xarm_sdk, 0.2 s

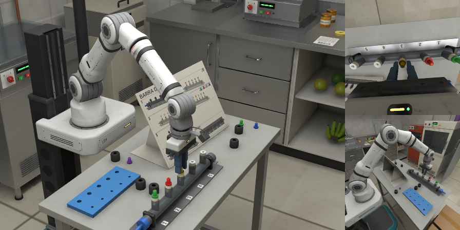R 627 -197 116, -1 0 -100, 0 -100 0, 23. Camera 1303 -1326 987, -47 75 -46, 85 53 -1
arm.set_servo_cartesian([626.6, -197.0, 115.5, -180.0, 0.3, 0.1])
arm.set_gripper_position(176)

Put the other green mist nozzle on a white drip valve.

arm.set_servo_cartesian([626.5, -194.8, 130.2, -180.0, 0.3, 0.1])
